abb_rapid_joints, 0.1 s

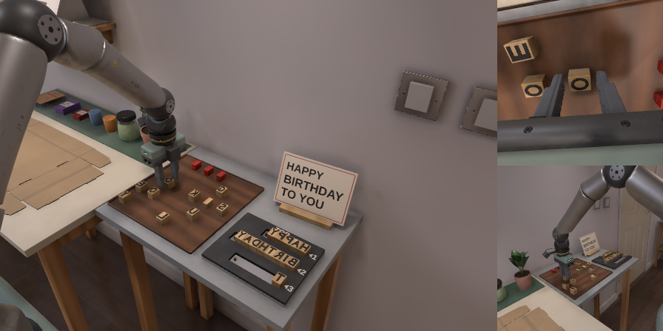R joints -29 46 -15 91 15 45 101, 583 181 32, 0 0 -100, 100 -7 0, 38. Torso joints 495. Base. Camera 15 -483 645, 68 48 -56, 58 -81 2
MoveAbsJ [-29.0,45.8,-15.2,91.3,15.3,44.7,101.2], vmax, fine, tool0;
g_MoveTo 37.9;
Set_torso [495.2];
Set_base [0.0,0.0,0.0];

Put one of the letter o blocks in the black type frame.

MoveAbsJ [-28.9,46.2,-15.1,91.4,15.4,44.2,101.0], vmax, fine, tool0;
Set_base [0.0,-0.2,0.0];
